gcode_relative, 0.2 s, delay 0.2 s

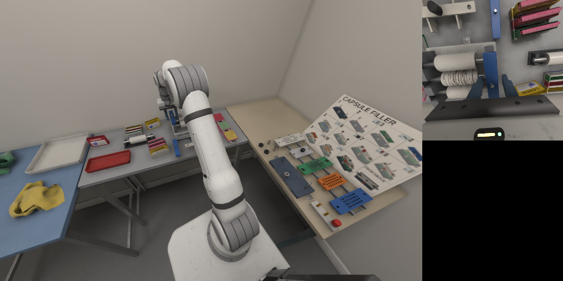R 692 -5 128, 1 0 -100, 16 99 0, 41. Camera -6 112 634, 61 -33 -72, -47 -88 0

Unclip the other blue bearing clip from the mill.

G91 G1 X-0.1 Y0.0 Z0.0 A0.0 B0.0 C0.0 S1.4
